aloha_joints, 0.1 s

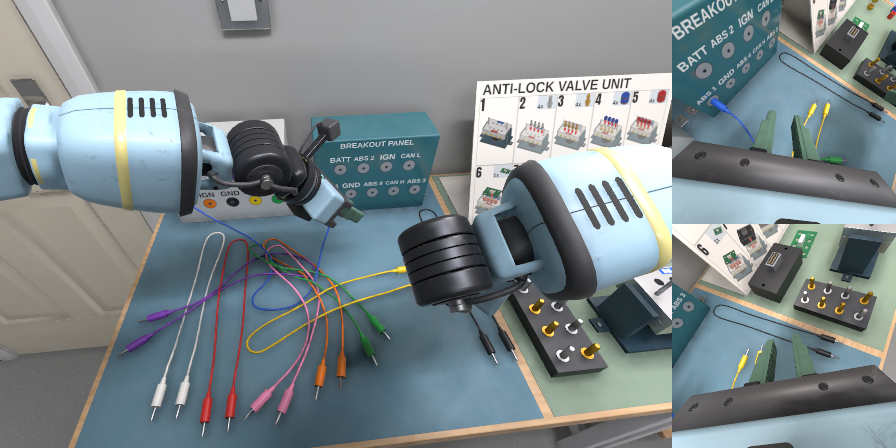R joints 129 28 -116 124 -117 102 145, 470 -204 124, 45 -50 -74, -75 -66 -1, 23. L joints 126 22 -113 91 -90 29 13, 597 -25 136, 35 -58 -74, -86 -51 -1, 23. Torso joints 409. Base. Head 0 46. Camera 193 -1 516, 70 0 -72, 0 -100 0
[2.203, 0.382, -1.965, 1.592, -1.575, 0.513, 0.226, 0.21, 2.252, 0.489, -2.020, 2.163, -2.038, 1.781, 2.530, 0.21, 0.409, 0.000, 0.000, 0.000, 0.000, 0.799]

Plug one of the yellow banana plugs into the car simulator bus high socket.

[2.065, 0.296, -1.887, 1.481, -1.429, 0.533, -0.122, 0.21, 2.247, 0.488, -2.017, 2.159, -2.025, 1.787, 2.539, 0.21, 0.409, 0.000, 0.000, 0.000, 0.000, 0.799]
